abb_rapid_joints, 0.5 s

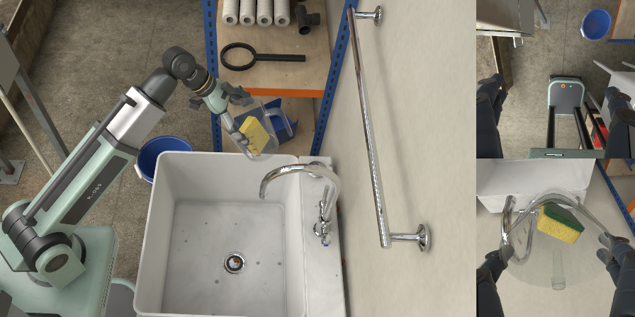R joints 45 119 90 -25 -90 -51, 366 -635 696, 0 -61 -79, 100 0 0, 111, tips 0 -65 146, 12 63 147, -12 63 147. L joints 0 115 277 0 -115 90, 683 170 692, 0 0 -100, 0 -100 0, 126, tips 0 75 145, 12 -74 147, -12 -74 147. Torso joints 684. Camera -366 -646 1608, 56 2 -83, 4 -100 0
T_ROB_R: MoveAbsJ [45.0,119.0,90.5,-25.5,-90.4,-51.5], vmax, fine, tool0;
T_ROB_R: g_MoveTo 110.7;
T_ROB_R: Set_thumb [0.0,-64.6,145.7];
T_ROB_R: Set_index [11.5,63.2,146.9];
T_ROB_R: Set_middle [-11.5,63.2,146.7];
T_ROB_L: MoveAbsJ [0.0,114.8,277.1,0.0,-114.9,90.0], vmax, fine, tool0;
T_ROB_L: g_MoveTo 126.1;
T_ROB_L: Set_thumb [0.0,75.2,145.4];
T_ROB_L: Set_index [11.5,-74.1,146.5];
T_ROB_L: Set_middle [-11.5,-74.1,146.5];
Set_torso [683.6];

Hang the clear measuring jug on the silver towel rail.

T_ROB_R: MoveAbsJ [45.5,129.0,165.8,-30.4,-92.1,-56.8], vmax, fine, tool0;
T_ROB_R: g_MoveTo 95.7;
T_ROB_R: Set_thumb [0.0,-47.6,148.3];
T_ROB_R: Set_index [11.5,48.1,149.0];
T_ROB_R: Set_middle [-11.5,48.5,148.9];
